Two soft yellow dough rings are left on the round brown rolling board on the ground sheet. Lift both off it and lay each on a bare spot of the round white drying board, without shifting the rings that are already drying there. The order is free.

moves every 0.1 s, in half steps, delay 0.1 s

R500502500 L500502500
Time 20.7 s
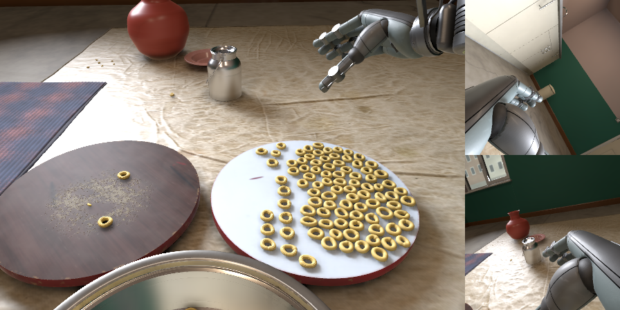C535 R540555402427564523513480597114t518487647i525624648m505625649r485625645l467623622e658542380 L463516163426488566566499575114t518513647i525376648m505376649r485375645l467377622e597548125

E510496
E534486
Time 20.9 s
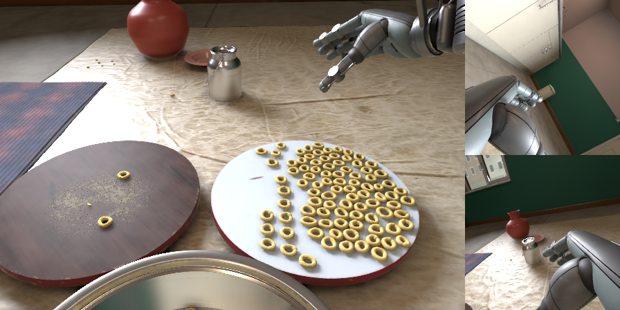C535 R540555402427564523513480597114t518487647i525624648m505625649r485625645l467623622e658542380 L463516163426488566566499575114t518513647i525376648m505376649r485375645l467377622e597548125

E567472
E599458
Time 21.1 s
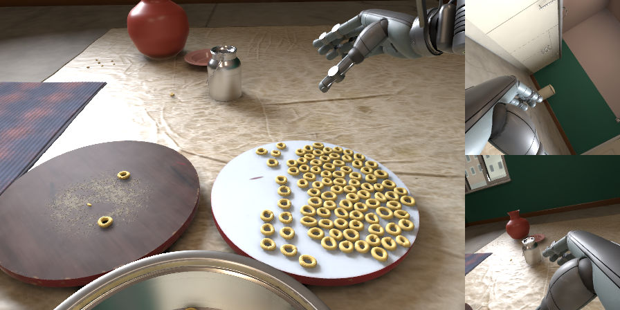C535 R540555402427564523513480597114t518487647i525624648m505625649r485625645l467623622e658542380 L463516163426488566566499575114t518513647i525376648m505376649r485375645l467377622e597548125

E622448
E629445
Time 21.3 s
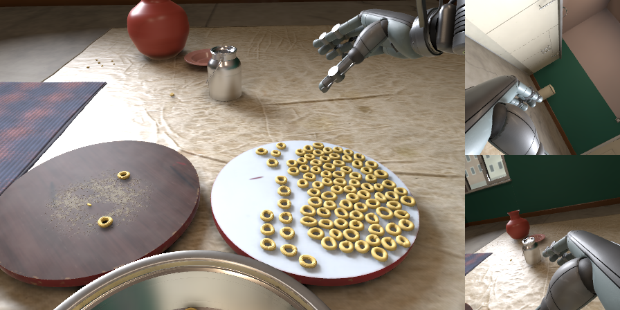C535 R540555402427564523513480597114t518487647i525624648m505625649r485625645l467623622e658542380 L463516163426488566566499575114t518513647i525376648m505376649r485375645l467377622e597548125

E619450
E594461
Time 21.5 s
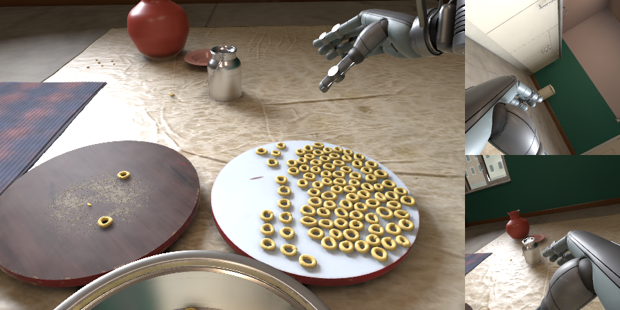C535 R540555402427564523513480597114t518487647i525624648m505625649r485625645l467623622e658542380 L463516163426488566566499575114t518513647i525376648m505376649r485375645l467377622e597548125

E558476
hold
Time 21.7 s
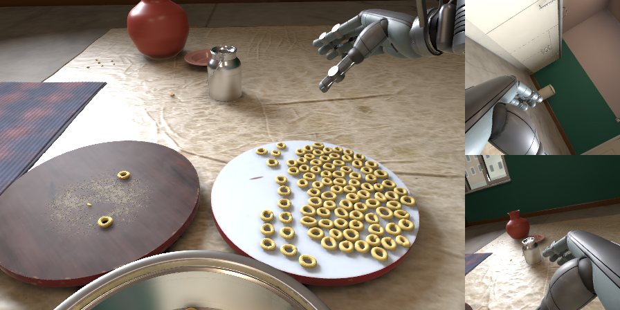C535 R540555402427564523513480597114t518487647i525624648m505625649r485625645l467623622e658542380 L463516163426488566566499575114t518513647i525376648m505376649r485375645l467377622e597548125

hold
hold
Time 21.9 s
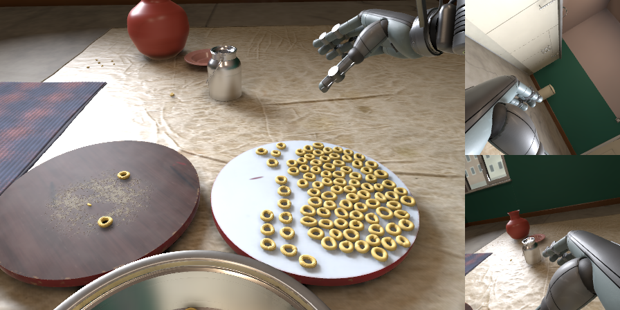C535 R540555402427564523513480597114t518487647i525624648m505625649r485625645l467623622e658542380 L463516163426488566566499575114t518513647i525376648m505376649r485375645l467377622e597548125

hold
hold
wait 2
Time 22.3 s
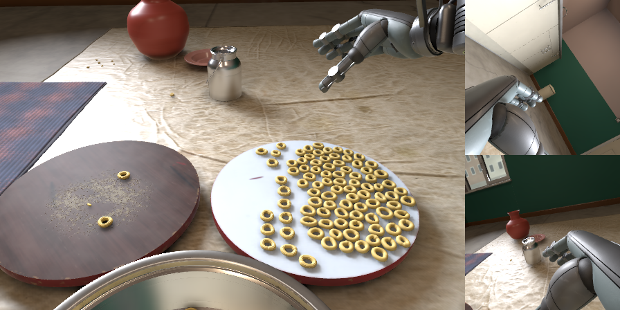C535 R540555402427564523513480597114t518487647i525624648m505625649r485625645l467623622e658542380 L463516163426488566566499575114t518513647i525376648m505376649r485375645l467377622e597548125

Ri499500500m500492500r500498500
Ri496500500m500469494r500477500l501491504
Ri494500500m501441471r501440483l504458506
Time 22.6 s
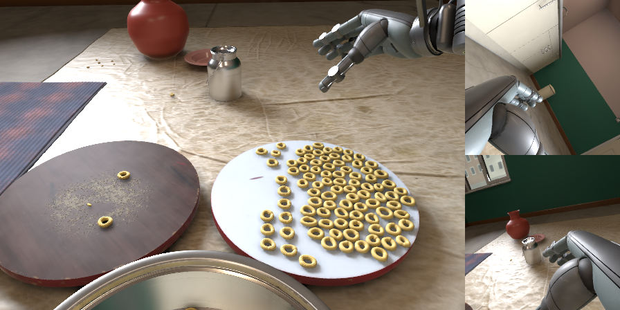C535 R540555402427564523513480597114t518487647i524624648m505618649r485623645l467622623e658542380 L463516163426488566566499575114t518513647i525376648m505376649r485375645l467377622e597548125

Ri495500499m502441446r503429448l508429483
Rr503455439l507440452
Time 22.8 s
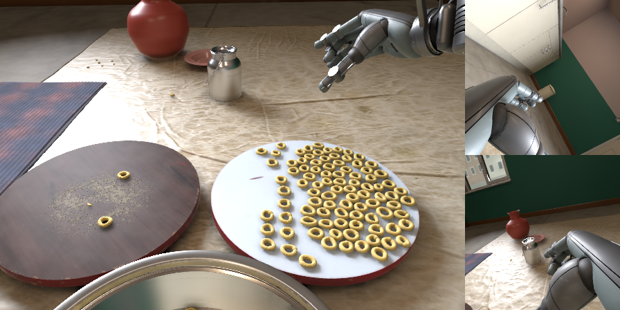C535 R540555402427564523513480597087t518487647i519622648m506562617r486561622l472574626e658542380 L463516163426488566566499575114t518513647i525376648m505376649r485375645l467377622e597548125

Rr501487458l503472446
Rr501500484l500496470
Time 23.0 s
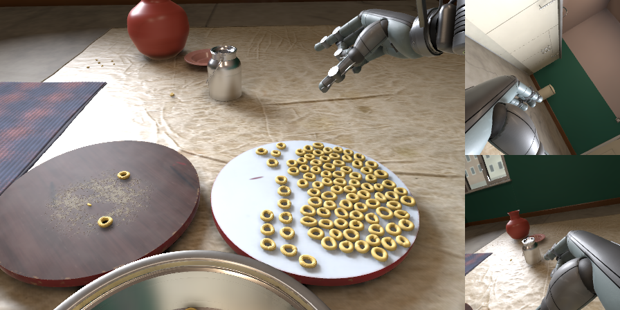C535 R540555402427564523513480597081t518487647i519619649m507553596r488547588l474545591e658542380 L463516163426488566566499575114t518513647i525376648m505376649r485375645l467377622e597548125

Rm501500493r500501496l500501490
R497502499t500502501i499500500r500500498l501501496
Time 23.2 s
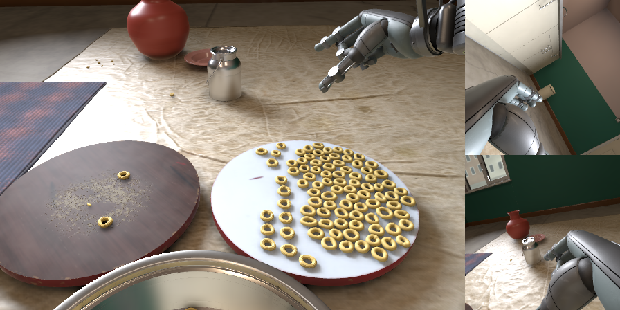C535 R540555402427564523513480597080t518487647i519619649m507552592r488548580l474546573e658542380 L463516163426488566566499575114t518513647i525376648m505376649r485375645l467377622e597548125

R479506491500494500500t500505501i499496500
R455512479497488499500t500508501i500493500l501500499
